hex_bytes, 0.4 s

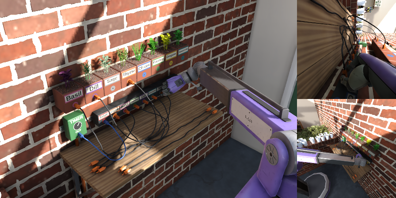R 86 791 1341, -60 65 47, -62 0 -78, 0, tips 19 39 121, 16 65 123, 7 33 70, -8 29 64, -17 31 55. Base. Camera 878, 0 53 85, 100 0 0

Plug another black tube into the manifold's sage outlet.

800800800800800800F2F7E475F80A7F786C8058017F683780880683B7F77FF834800800800
